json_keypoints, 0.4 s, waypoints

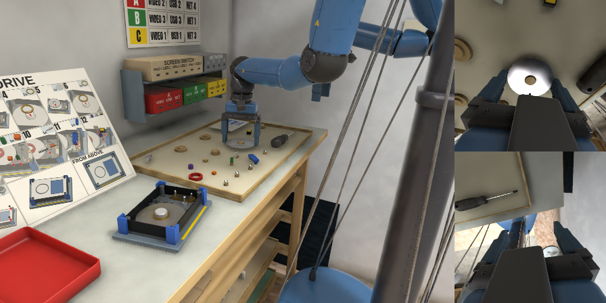R 220 -226 152, 0 0 -100, -6 -100 0, 94. L 403 25 29, 0 0 -100, -97 -25 0, 94. Base. Camera -31 899 360, 45 -82 -36, -87 -49 2
{"right": {"points": [220.4, -225.7, 272.4, 223.5, -169.1, 152.3, 217.1, -282.9, 152.6]}, "left": {"points": [402.8, 25.0, 148.7, 347.4, 10.7, 28.8, 457.8, 39.2, 28.6]}, "base": [0.0, 0.0, 0.000]}

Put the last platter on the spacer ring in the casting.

{"right": {"points": [220.4, -225.8, 272.3, 223.5, -169.2, 152.1, 217.0, -283.1, 152.5]}, "left": {"points": [402.5, 24.8, 145.7, 354.5, 12.2, 25.8, 450.3, 37.1, 25.6]}, "base": [0.2, -0.1, 0.000]}
